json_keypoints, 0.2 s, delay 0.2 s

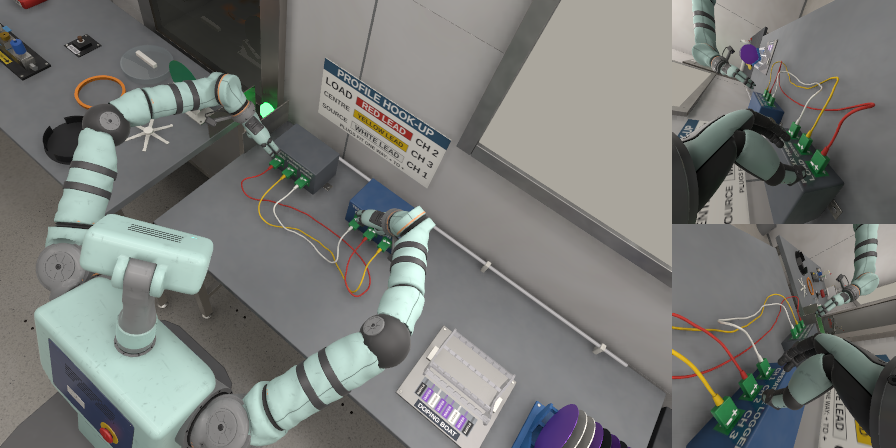R 694 -147 913, 35 3 -93, -12 99 -1, 38, tips 13 14 104, 17 65 105, 4 65 106. L 698 223 914, 35 -4 -94, 8 100 -1, 39, tips 13 -14 104, 18 -65 106, 3 -65 106. Base. Camera 93 -355 1900, 47 24 -85, 62 -77 12
{"right": {"points": [652.1, -150.9, 1025.5, 697.9, -175.7, 913.6, 691.1, -117.8, 913.2], "thumb": [12.8, 13.7, 104.3], "index": [17.4, 64.6, 105.3], "middle": [3.7, 64.5, 105.7]}, "left": {"points": [655.9, 226.9, 1026.2, 700.1, 251.8, 913.6, 695.2, 193.4, 914.0], "thumb": [12.9, -13.6, 104.4], "index": [17.6, -64.7, 105.6], "middle": [3.1, -64.8, 105.6]}, "base": [0.0, 0.0, 0.000]}

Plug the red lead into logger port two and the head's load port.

{"right": {"points": [604.9, -160.8, 1062.3, 667.0, -185.7, 958.6, 660.5, -128.0, 957.1], "thumb": [13.4, 13.3, 104.2], "index": [17.4, 65.3, 105.1], "middle": [4.2, 65.0, 105.7]}, "left": {"points": [608.3, 237.8, 1063.2, 669.6, 262.1, 958.7, 664.2, 203.6, 958.4], "thumb": [13.4, -13.1, 105.0], "index": [17.3, -64.9, 105.6], "middle": [3.1, -64.1, 105.6]}, "base": [0.2, 0.0, 0.000]}
